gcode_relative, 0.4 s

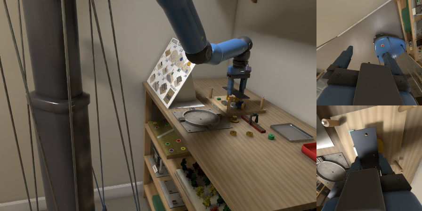R 577 -421 943, 0 0 -100, 65 -76 0, 53. L 338 416 974, 0 0 -100, 0 -100 0, 94. Base. Camera -678 -551 1367, 85 36 -39, 40 -92 4

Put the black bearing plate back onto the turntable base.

T1 G91 G1 X-0.1 Y0.2 Z-9.9 A0.0 B0.0 C0.0 S43.0
